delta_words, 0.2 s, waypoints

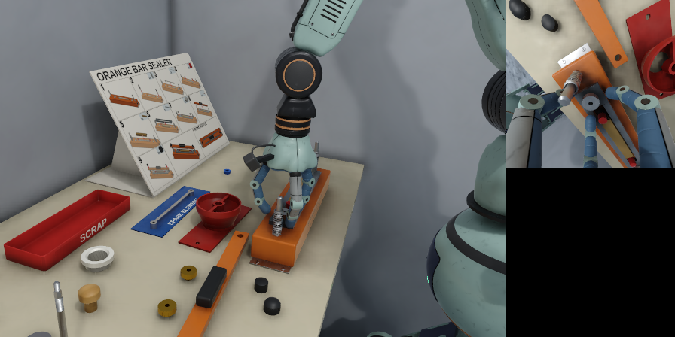R 82 359 675, 1 100 0, -20 1 98, 53, tips 0 -35 147, 30 17 147, -30 17 147. Base. Camera 437, 3 38 92, 100 -7 0

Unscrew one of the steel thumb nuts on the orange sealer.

R right 0 tipaway 0 close 6t500505500i496498500m504498500 B500500500
